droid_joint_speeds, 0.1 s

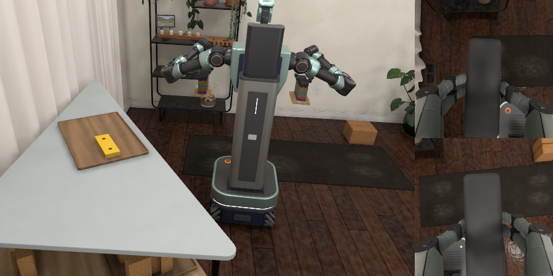R joints 11 64 136 65 -101 131, 426 -341 781, 33 0 -94, 0 -100 0, 51, tips 0 -34 145, 12 34 146, -12 34 146. L joints 11 61 136 62 -103 129, 432 340 779, 35 0 -94, -2 -100 -1, 51, tips 0 33 144, 12 -35 146, -12 -35 147. Torso joints 453. Base. Camera -1886 145 1546, 87 5 -48, 9 -99 5

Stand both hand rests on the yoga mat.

[-0.04, -0.02, 0.01, -0.04, 0.01, 0.00, 0.71, 0.000, 0.000, 0.000, 0.000, 0.000, 0.000, 0.000, 0.000, 0.000, -0.05, 0.00, 0.00, -0.03, 0.04, -0.01, 0.71, 0.000, 0.000, 0.000, 0.000, 0.000, 0.000, 0.000, 0.000, 0.000, -0.077, 0.000, 0.000, 0.00]
